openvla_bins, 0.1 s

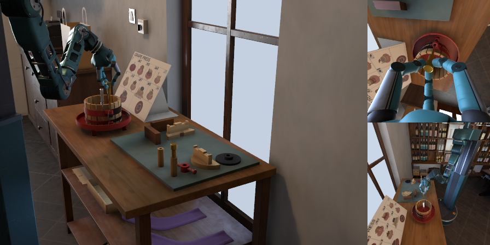R -322 -166 1760, 9 84 54, -99 14 -5, 16, tips 0 -16 151, 15 9 152, -13 8 152. Base. Camera 678, 0 -94 -34

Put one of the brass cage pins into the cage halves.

128 134 130 128 128 128 2 128 128 128 128 128 128 128 128 128 128 128 128
